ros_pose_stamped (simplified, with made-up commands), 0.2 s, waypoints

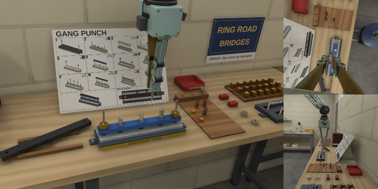R 819 330 173, 1 -1 -100, -100 0 -1, 14. Camera 142 645 533, 81 -33 -48, -35 -94 6
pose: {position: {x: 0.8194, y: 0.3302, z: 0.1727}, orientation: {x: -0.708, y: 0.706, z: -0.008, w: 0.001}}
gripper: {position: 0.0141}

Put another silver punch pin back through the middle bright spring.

pose: {position: {x: 0.8019, y: 0.3623, z: 0.1674}, orientation: {x: -0.708, y: 0.706, z: -0.001, w: 0.002}}
gripper: {position: 0.0003}
